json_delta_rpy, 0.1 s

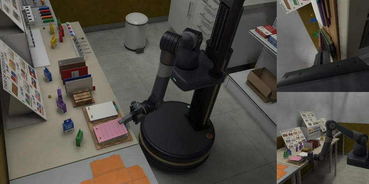R 600 321 43, 96 26 -12, -12 -1 -99, 4. Base. Camera 961 1247 1182, -31 -66 -68, -93 37 7

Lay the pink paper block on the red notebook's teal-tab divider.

{"arm": {"rotation": {"roll": -0.1, "pitch": 0.2, "yaw": 0.0}, "grip": 0.18}}
